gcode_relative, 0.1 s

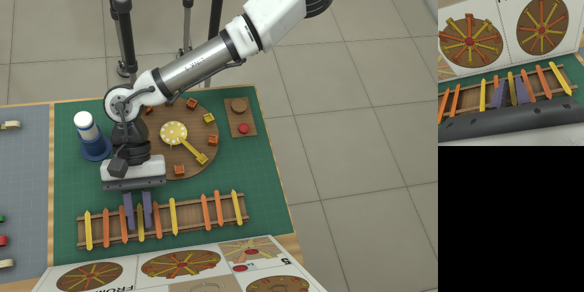R 813 -278 28, 77 -15 -62, -19 -98 0, 19. Camera 980 -266 694, -36 25 -90, 35 93 12

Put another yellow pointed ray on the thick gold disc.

G91 G1 X0.0 Y-0.1 Z-1.5 A0.1 B0.1 C0.1 S19.1
